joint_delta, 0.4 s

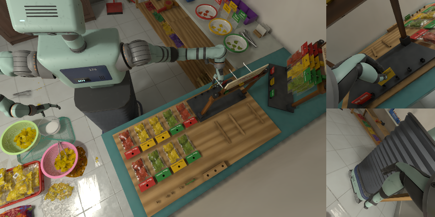R joints -21 97 -44 122 -80 41 41, 62 -378 742, 1 0 -100, -50 87 -1, 81, tips 13 -10 103, 18 89 104, 3 90 105. L joints -26 37 77 77 116 -108 -10, 80 691 869, 14 -23 -96, -94 -33 -6, 0, tips 13 -34 104, 18 -46 105, 3 -45 106. Torso joints 249. Base. Camera 580 240 1749, -39 10 -91, 16 99 4

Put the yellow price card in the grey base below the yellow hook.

L515500491478492496460500t500493497i500504498m501503499 B500500500
